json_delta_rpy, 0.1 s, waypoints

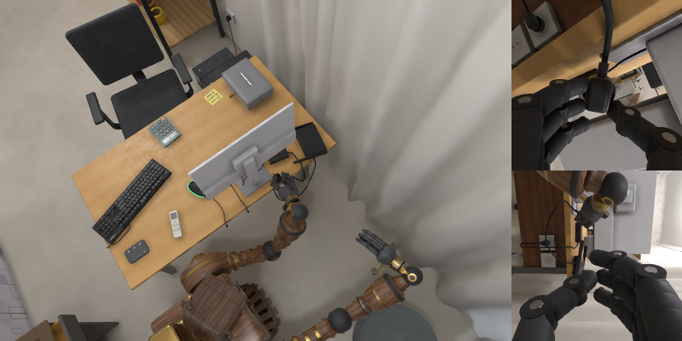R 700 -74 872, -21 98 -2, -8 1 100, 0, tips 0 -8 144, 23 2 146, 0 6 147, -23 2 146. L 594 362 810, 18 89 -42, -81 38 45, 19, tips 0 18 144, 23 -17 147, 0 -19 146, -23 -13 145. Camera 307 -182 2428, 13 37 -92, 81 -57 -12

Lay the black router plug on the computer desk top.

{"right": {"position": {"x": -0.1, "y": 0.0, "z": 0.1}, "rotation": {"roll": -0.2, "pitch": -0.1, "yaw": -0.3}, "thumb": {"thumb_x": 0.0, "thumb_y": 2.6, "thumb_z": -0.9}, "index": {"index_x": 0.0, "index_y": -0.7, "index_z": 0.1}, "middle": {"middle_x": 0.0, "middle_y": -4.2, "middle_z": -1.4}, "ring": {"ring_x": 0.0, "ring_y": -0.8, "ring_z": 0.0}}, "left": {"position": {"x": 5.4, "y": 16.7, "z": -3.2}, "rotation": {"roll": 3.1, "pitch": 13.0, "yaw": 0.1}, "grip": 0.03, "thumb": {"thumb_x": 0.0, "thumb_y": -8.9, "thumb_z": -3.0}, "index": {"index_x": 0.0, "index_y": 6.3, "index_z": -2.0}, "middle": {"middle_x": 0.0, "middle_y": 9.7, "middle_z": -2.9}, "ring": {"ring_x": 0.0, "ring_y": 0.2, "ring_z": -0.4}}}
